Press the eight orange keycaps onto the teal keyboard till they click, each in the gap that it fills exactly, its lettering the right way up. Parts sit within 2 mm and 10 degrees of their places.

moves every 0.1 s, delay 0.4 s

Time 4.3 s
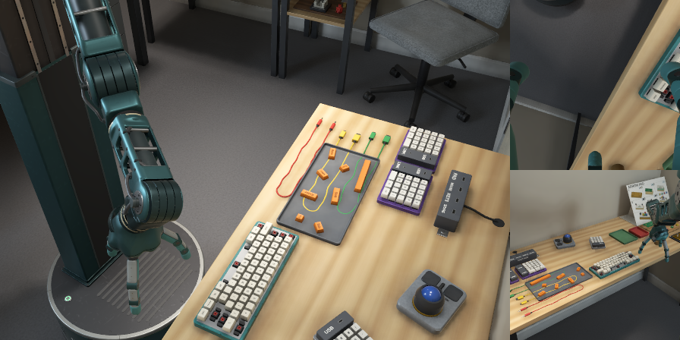C543 R448719409500600500584500446148t500416653i573542653m427542653e437644457

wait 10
B505500504
B516500515
B531501530
R505502499 B545502543
B554502550
B558503553
B557503553
B550502546
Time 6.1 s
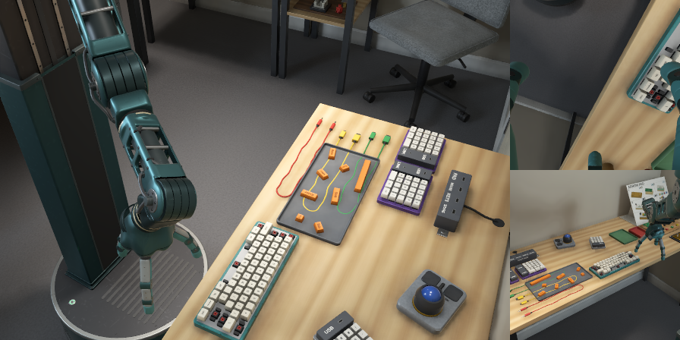C543 R462719408501600500587499451148t500416653i573542653m427542653e453644455

B538501534
B524501522
R496498500
hold
hold
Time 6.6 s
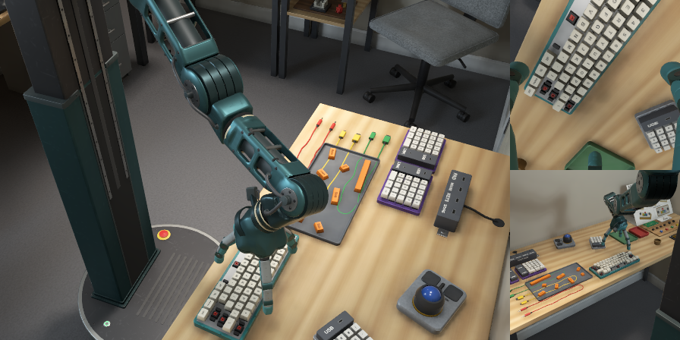C543 R511720410500600500595500467148t500416653i573542653m427542653e490644454

hold
R501501500
hold
hold
hold
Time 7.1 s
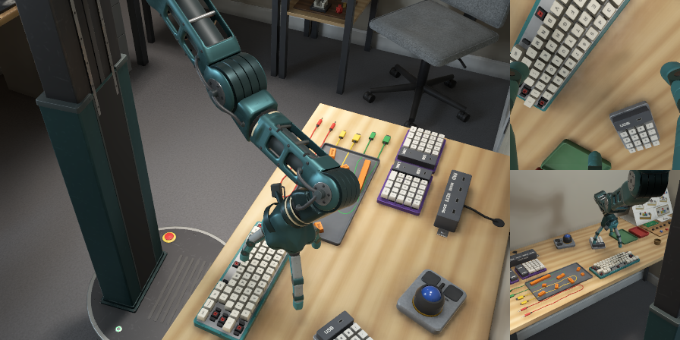C543 R516719411500600500595500470148t500416653i573542653m427542653e493644454

hold
R502500503501496500500t500504500i497498500m503498500
R507501507502491500500t500509500i492495500m508495500
R513503512504485500500t500512500i490494500m510494500
R517504516505480501500t500510500i491495500m509495500
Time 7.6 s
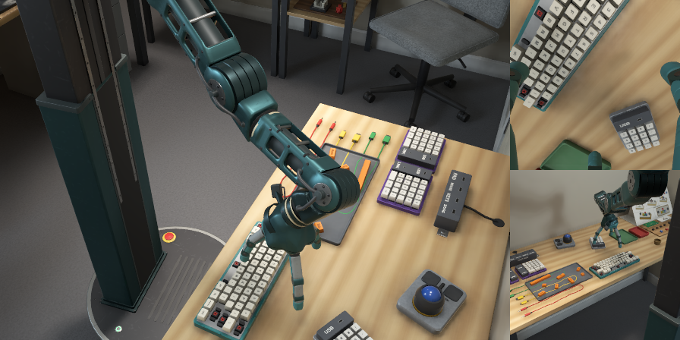C543 R516720411500600500595500470148t500416653i573542653m427542653e493644454

R519503521504476501500t500508500i491495500m509495500
R520503525503474501500t500505500i491495500m509495500
R520504529501474502500t500505500i491495500m509495500
R520503530500475502500t500506500i491495500m509495500
R518503532499477502500t500507500i491495500m509495500
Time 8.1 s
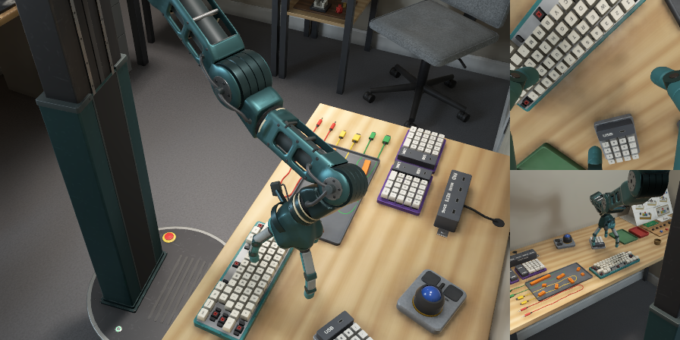C543 R522721416499600506600502494126t500429653i562536653m438536653e497644459

R517503533499479501500t500508500i490494500m510494500
R515502534500480501500t500508500i490494500m510494500
R514501534501481501500t500508500i490494498m510494498
R514500534502483500500t500508500i490494493m510494493
R514500533502484500500t500508499i490494488m510494488
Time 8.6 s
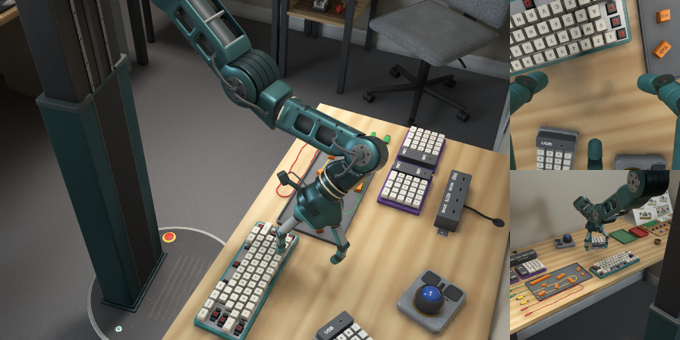C543 R532722432493600505592505539100t500438653i549528653m451528653e499655475

R514501533502484499500t500509499i489494486m511494486
R513502534501483499500t500512493i490494490m510494490
R512504534500482498500t500512490i490494494m510494494
R512507534499482497500t500511487i492495498m508495498
R510510534499482496500t500512489
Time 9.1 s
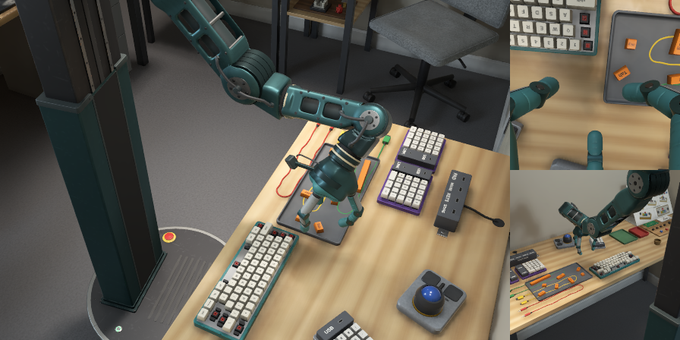C543 R539723450490599504574505567067t500450652i532519644m468519644e498662488

R509513532499482496500t500510494
R507515529499484496500t500508497
R506515525500486496500t500505499
R504514520501488497500t500504500
R503512516501490498500t500503500
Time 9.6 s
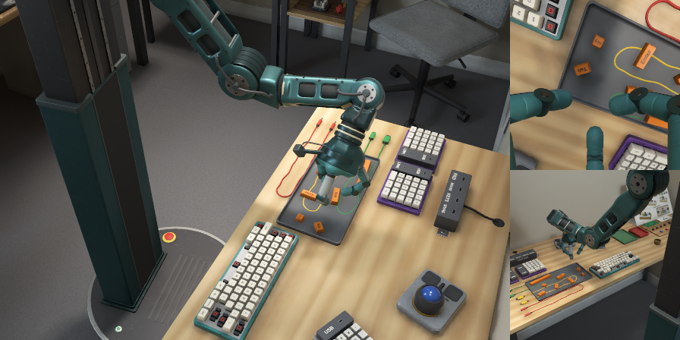C543 R546726468494600500549503587036t500469638i520512636m480512636e493668500

R503509512501492498500
R501507508501495499500
R500503504500497499500t500501500
hold
hold
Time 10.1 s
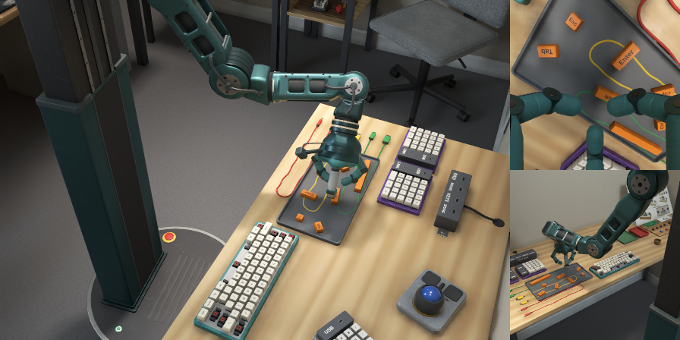C543 R548733479499600499527501596030t500477636i520511636m480511636e488672505

hold
R503510500
R505521501501501501500
R505525502
R503523501
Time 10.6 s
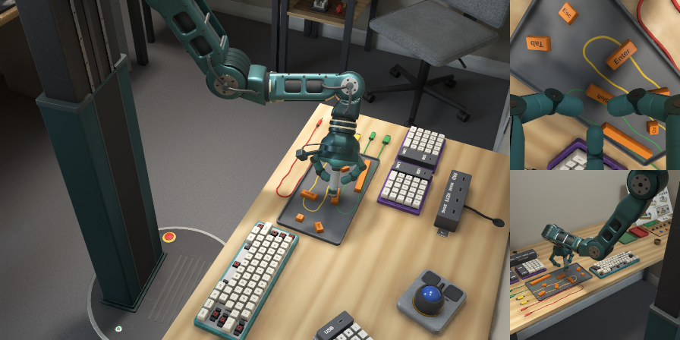C543 R549735481500600500524500597029t500478636i520511636m480511636e487672505

R501519500
R500514500t500502500i498499500m502499500
R500508500t500502499i497498499m503498499
R500504500t500502500i498499500m502499500
Rt500504500i496498500m504498500
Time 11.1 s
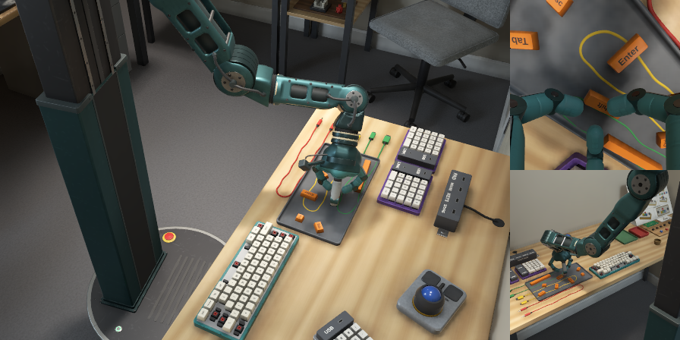C543 R550745481499600501524500597029t500478636i520511636m480511636e492670505

Ri496498501m504498501
Rt500504500i496498500m504498500
Rt500501500i499499500m501499500
Rt500500499i497499498m503499498
hold
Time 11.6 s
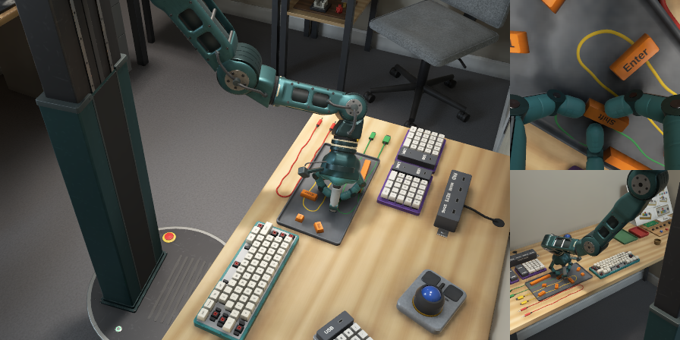C543 R550748481500600501524500597022t500481636i517510636m483510636e493669505

hold
R500498500
R500494500499499499500
R500487500
R498481499
R491476491
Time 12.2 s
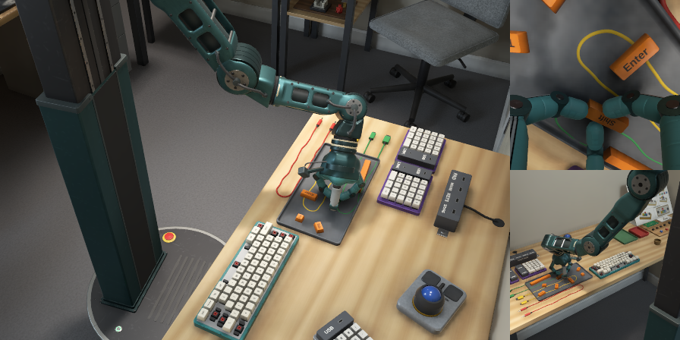C543 R550748481500600501524500597019t500483635i516509637m484509637e493669505

R483475480500501500500
R471482465500503500500
R462491454500504501500
R457498449500504501500
R457500448500505500500
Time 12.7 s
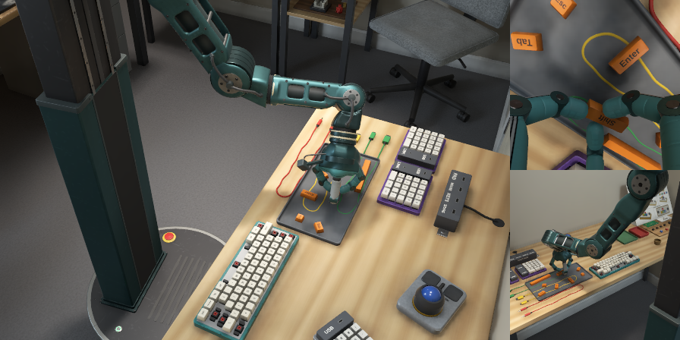C543 R548739479501600500524500597019t500483635i516509637m484509637e486673504

R457500448500505500500
R457500448500505500500
R458500449499505500500
R457501449499506501500
R458500448499505501500
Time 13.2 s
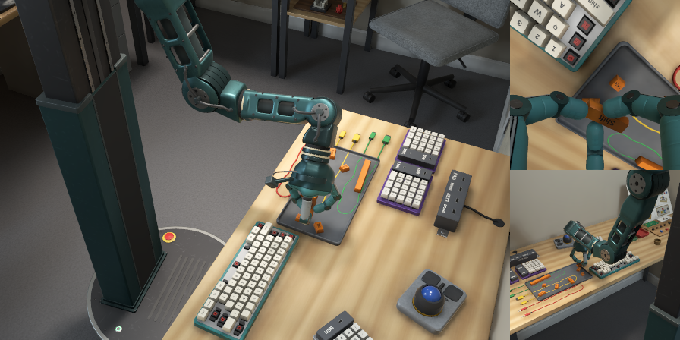C543 R527735454501600500531499595019t500483635i515509637m484509637e472678497

R458500448499505500500
R457500448499504500500
R458500449499503500500
R460500451
R464501456
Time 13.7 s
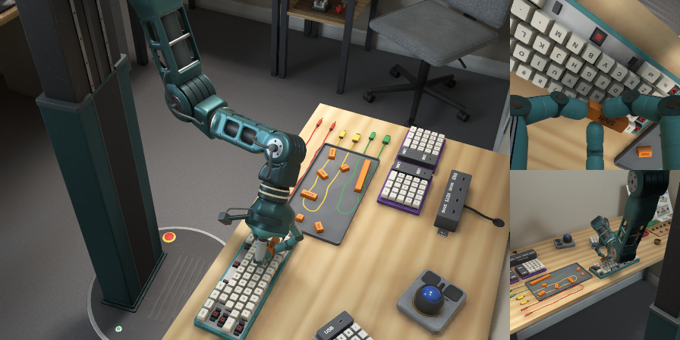C543 R505735427500600501540499592019t500483635i515509637m484509637e465678489

R472502466
R481503477
R491502489
R498501497
hold
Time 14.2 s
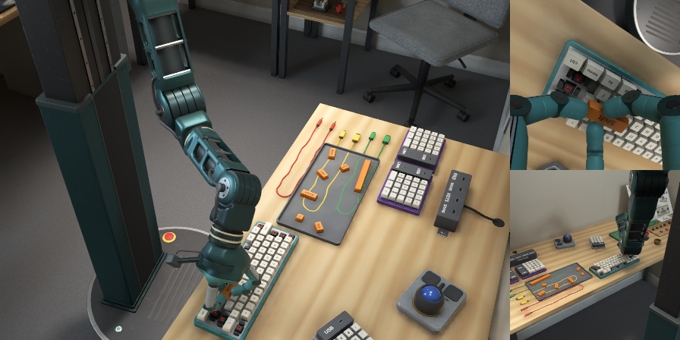C543 R484736401501600500543499590019t500483635i515509637m484509637e462674476

R500500500500501500500
hold
hold
R500504500500500501500
R500508500
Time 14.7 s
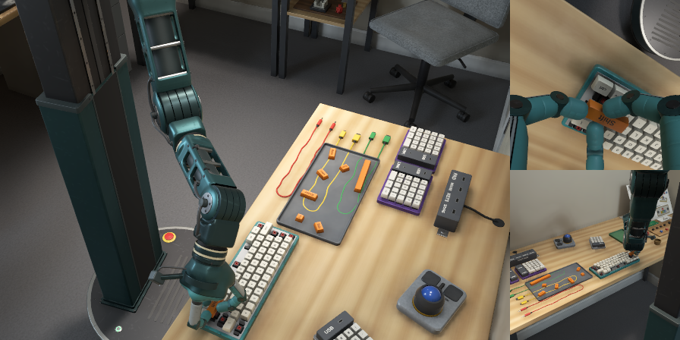C543 R480737397501600500543500590019t500483635i515509637m484509637e462673474

R500509500
R500508500
R500505500
R500503500
R500503500t500499500i499499498m501499498
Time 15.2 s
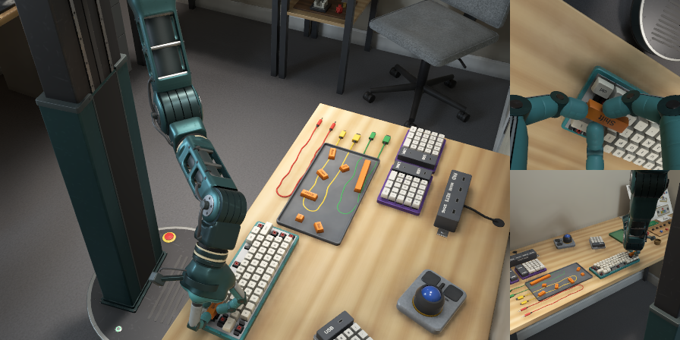C543 R480739397500600500544500590019t500483635i515509637m484509637e463673473

R500503500t500497501i502501499m498501499
Rt500495501i504502500m496502500
hold
hold
hold
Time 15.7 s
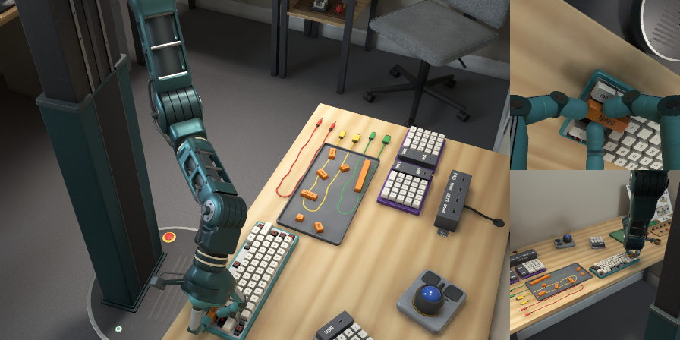C543 R480742397500600500544500590019t500482635i516509637m484509636e463672473

R500494500500499500500
R501488502
R508486509500498500500
R517487519500495500500
R529491531500492500500
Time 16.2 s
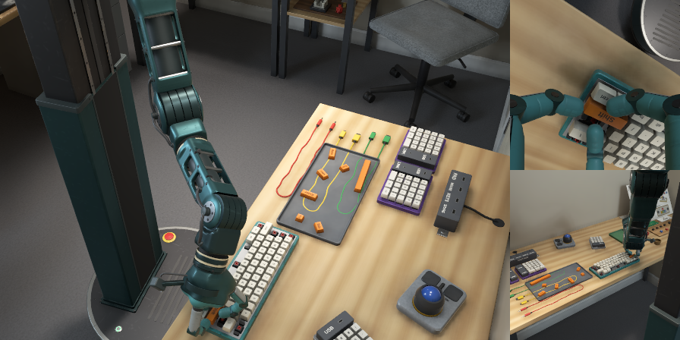C543 R480742397500600500544500590028t500478636i519511637m481511637e463672473

R537495540500489500500
R542499544501488500500
R542500544501487500500
R542500544501486500500
R542500544500486500500
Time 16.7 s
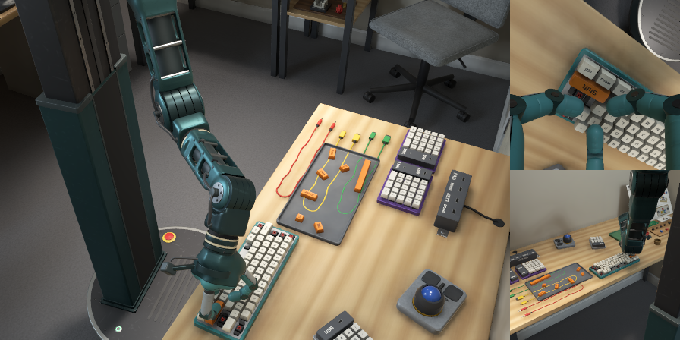C543 R489735406500600499535501594028t500478636i519511637m481511637e463676482

R542501544500486499500
R542500544501486499500
R542500545501485500500
R541501543501485500500
R538503540501487500500
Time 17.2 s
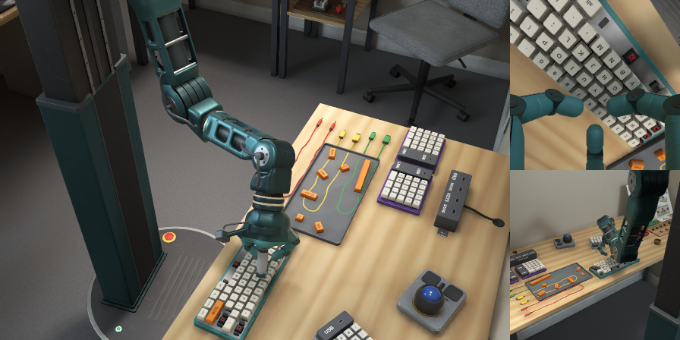C543 R511735430499600499511501599028t500478636i519511637m481511637e466679494

R534504535501489499500
R526505526501491499500
R516507517501494499500
R508505508
R503502502
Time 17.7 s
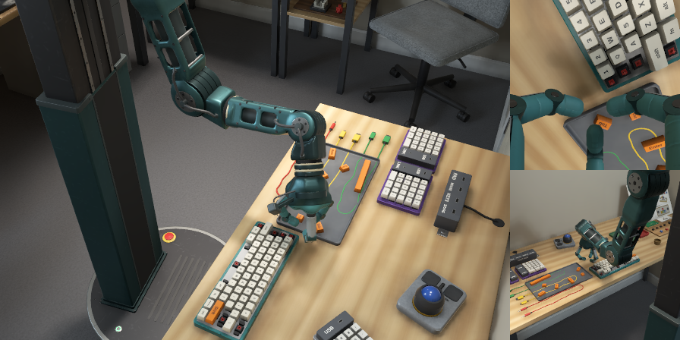C543 R533736452499600500486500599028t500478636i519511637m481511637e472678499

R500500500500500500500
hold
R499501500
R500510499
R500520498500501500500t500501500i499500500
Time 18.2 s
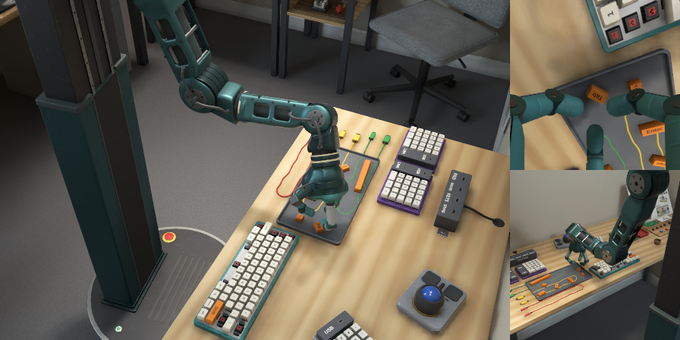C543 R539738459500600500478500598028t500478636i519511637m481511637e474678500

R500521498i499499500m501499500
R500517499t500504500i497498500m503498500
R500511500t500505500i495497500m507496500
R499505500m505497500
Rt500504500i495497500m505497500
R500501500t500504500i499500499m501500499
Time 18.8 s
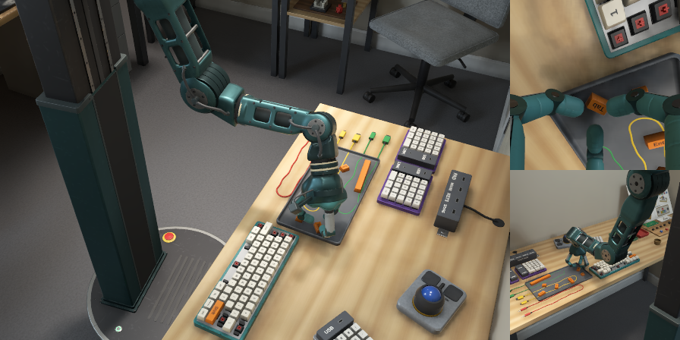C543 R539745458500600500479500598027t500479636i519511637m481511637e475677499

Rt500504500
Rt500499499i498499498m502499498
Rt500499499i495497498m504497498
Rt500499499i495497498
hold
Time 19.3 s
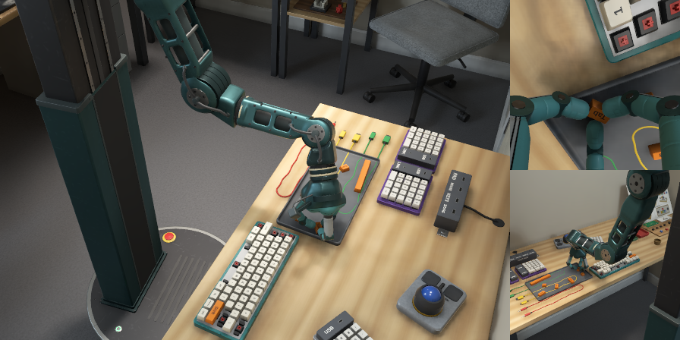C543 R539747458500600500479500598017t500485637i515509637m485508637e475677499

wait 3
R500500500
R500499501
R500496501
R500488500
R499481500500501499500
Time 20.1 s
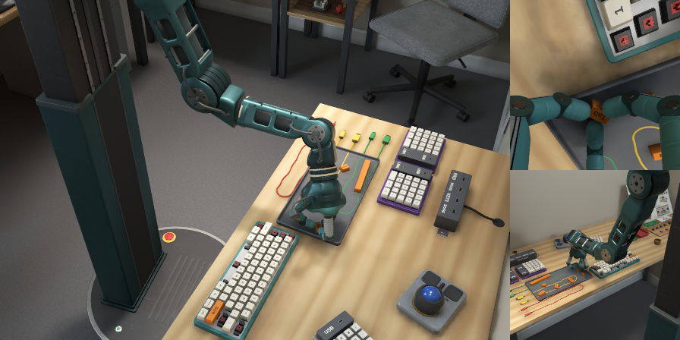C543 R539747458500600500479500598017t500485635i515509637m485508637e475677499

R494479498500505499500
R486481495500511500500
R473484489500523501500
R462488485500532501500
R461494484500533500500
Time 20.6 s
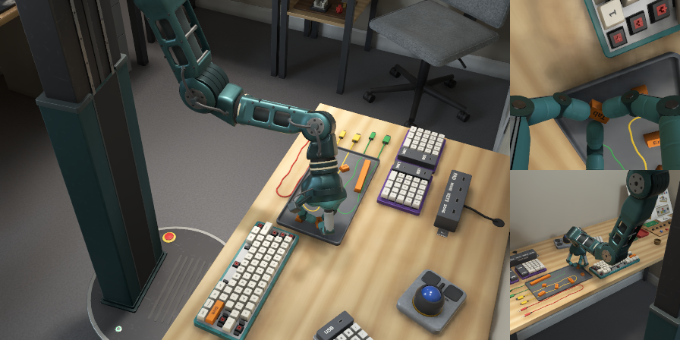C543 R538741458501600500482500598016t500485635i515509637m485509638e473678500

R465500486500529500500
R475503490500522501500
R484503494500515501500
R493502497
hold
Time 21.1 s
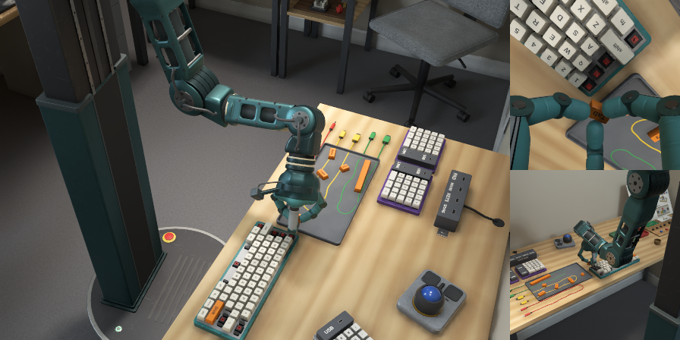C543 R521736451501600500531500595016t500485635i515509637m485509638e467679499

R500500500
R500500501500500500500
hold
R500500500
hold
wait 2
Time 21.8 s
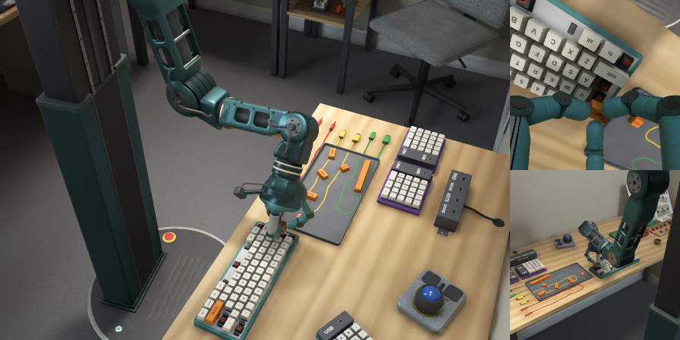C543 R516737450500600500543500590016t500485635i515509637m485509638e466679499

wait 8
R500505500500501500500
R500509500500502501500
R500509500
R501507500500501500500
R500505500t500498500i498499498m502499497
R500503500t500495501i502501499m499501499
R500503500t500493501i504502499m496502499
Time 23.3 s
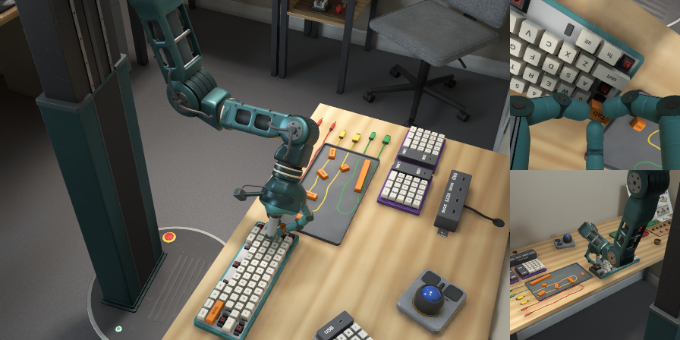C543 R516740450499600500545500589016t500485635i515509637m485509638e467679498

R500503500t500494501i504503500m495503500
Rm496502500
hold
hold
hold
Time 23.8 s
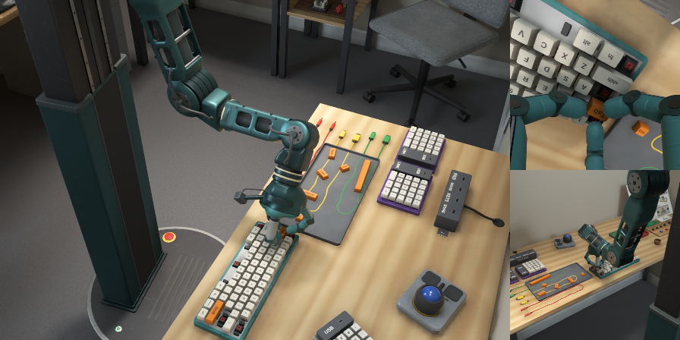C543 R516742450500600500545500589025t500479636i518510636m482510636e467679498

R500494500
R500488502500499500500
R504487509500496500500
R508488519500493500500
R514491533500488500500
R520495545500483500500
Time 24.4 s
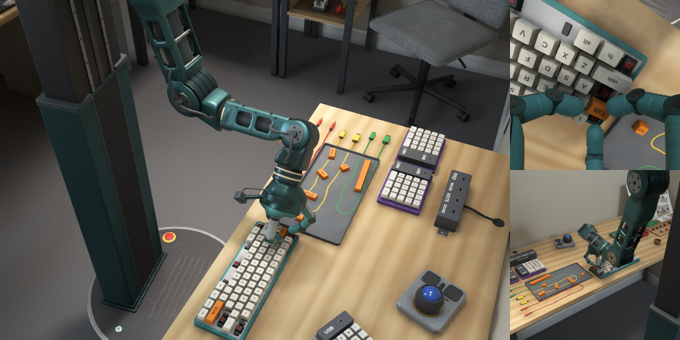C543 R516739450500600500545500589029t500478637i519511637m481511637e467679498

R523498551500481500500
R522500551500480500500
R520503546501482500500
R517505538501485500500
R512506527501489499500
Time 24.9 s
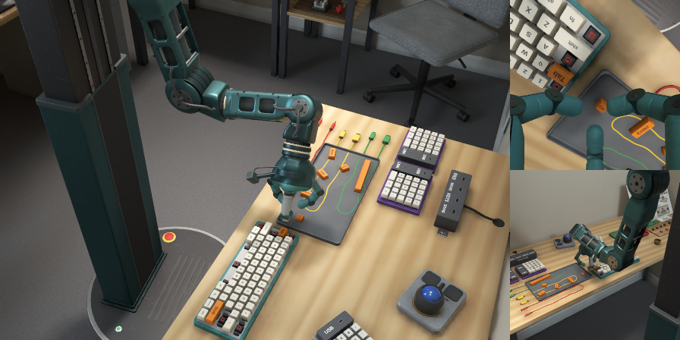C543 R525735468500600499522501597029t500478637i519511637m481511637e465680504

R508507517501493499500
R504505508
R501501503500499500500
hold
hold
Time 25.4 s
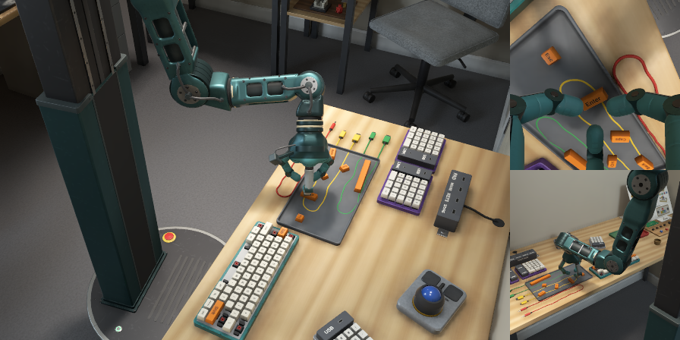C543 R532738486500600500498500600029t500478637i519511637m481511637e466680509

R500510499
R499520499501500500500t500501500i499500500
R499522500t500503498i497498498m503498498
R500517500t500503500i498499500m502499500
R500511500t500505500i496498500m504498500
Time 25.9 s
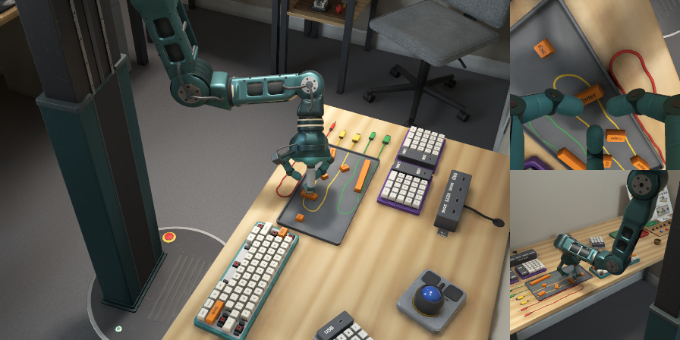C543 R533740487500600500497500600029t500478637i519511637m481511637e466680509

R500505500i496498501m503498501
R500502500t500504500i496498500m504498500
Rt500499500i499500500m501500500
Rt500501499i498499498m503498498
hold
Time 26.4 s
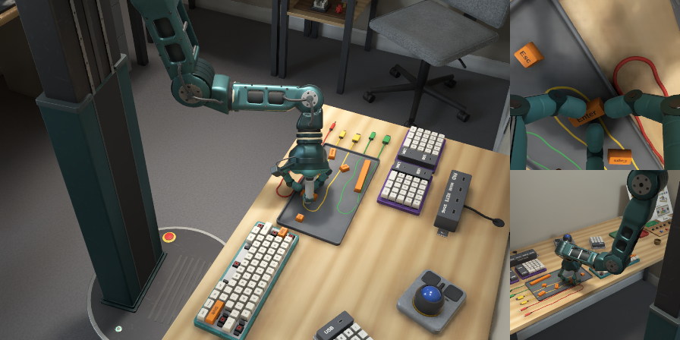C543 R532747487500600500497500600020t500482636i516509637m484509636e467680509

Rt500502499i498499498
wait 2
R499497500
R499494501i499499500
R500487501
R500481499500502500500
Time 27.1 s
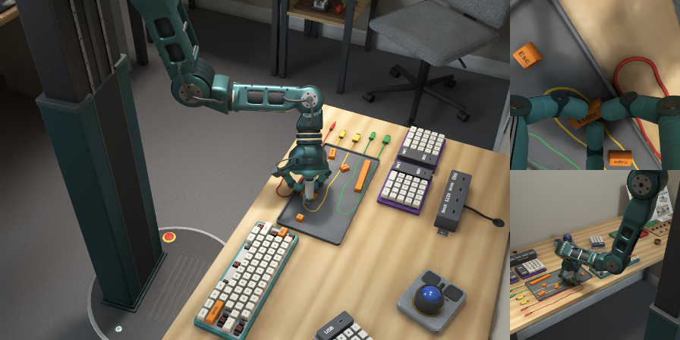C543 R532748487500600500497500600017t500483636i513508635m485509636e467680509

R496478491501513498500
R493478482502525494500
R489483473504536491500
R487489467505544490500
R486494464505548489500
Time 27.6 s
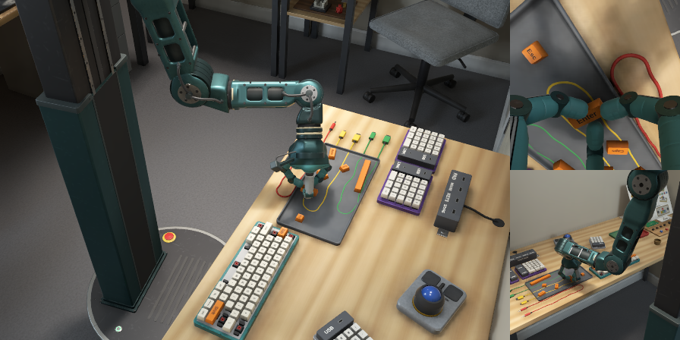C543 R532741487501600500500500600017t500483636i513508636m485509636e466680508

R486496464505548487500
R485497464504548486500
R485497465504548486500
R485497465503547486500
R485497465503547486500
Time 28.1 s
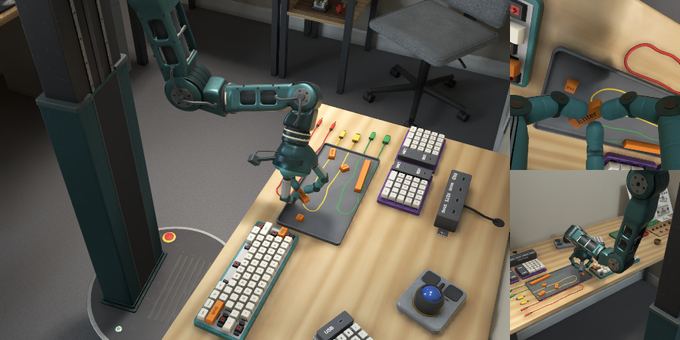C543 R526735471520598501566486574017t500483636i513508636m485509636e463681504

R484498465503548486500
R484498464503548486500
R483498464504548487500
R483498464506548488500
R482499465508548490500
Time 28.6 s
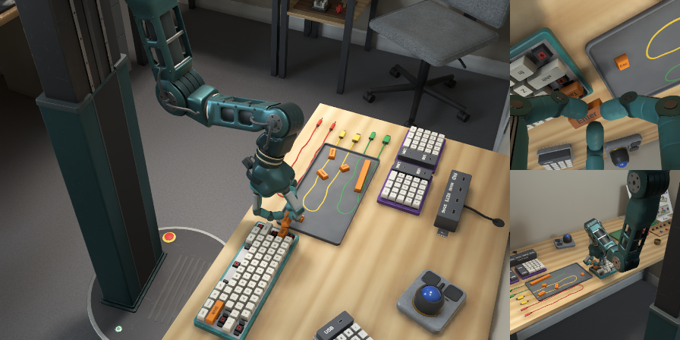C543 R519733452539590481592460498017t500483636i513508636m485509636e459681501

R481501465510548492500
R481502465512548494500
R481502466514548495500
R480503467515548495500
R480503468516547495500
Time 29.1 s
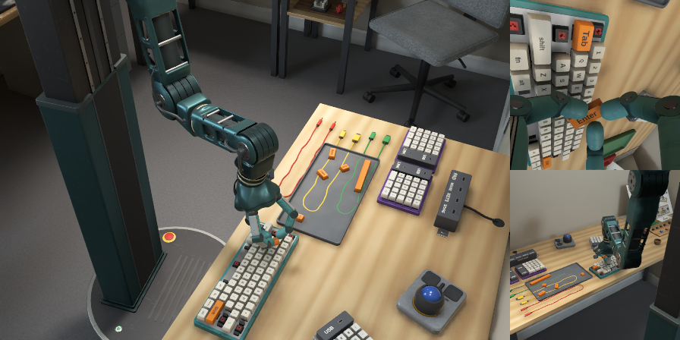C543 R509732432529586458546449427017t500483636i513508636m485509636e460680493

R480503469516547496500
R480502469515547496500
R479502470514548495500
R479502471512548494500
R480503472511546494500
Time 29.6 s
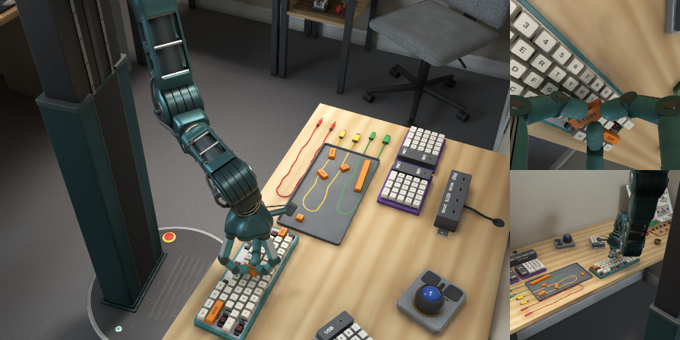C543 R498734415504595469465472410017t500483636i513508636m485509636e462674475

R481503474509541495500
R485503479507533496500
R490503486504523497500
R495502493502512498500
hold
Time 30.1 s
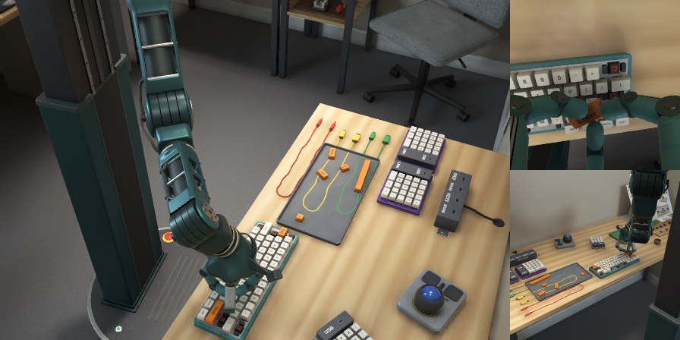C543 R488736400497600494406495465017t500483636i513508636m485509636e458666460

hold
hold
R501506500499500501500
R501510500
R501510500
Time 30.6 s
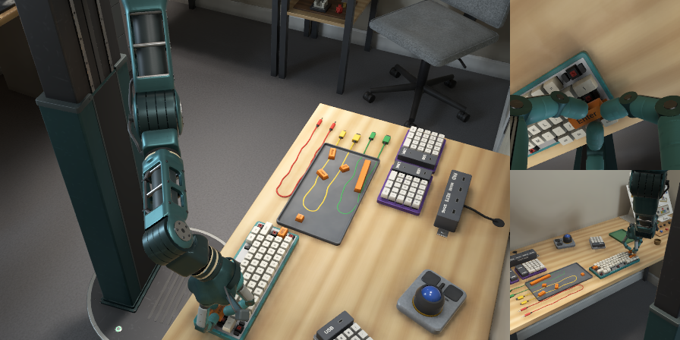C543 R484737395501600501400501494017t500483636i513508636m485509636e456664457

R501506499
R500504499
R500503500m502499499
R500503501t500501500m501500500
R500502500t500499500i501500500m499500500
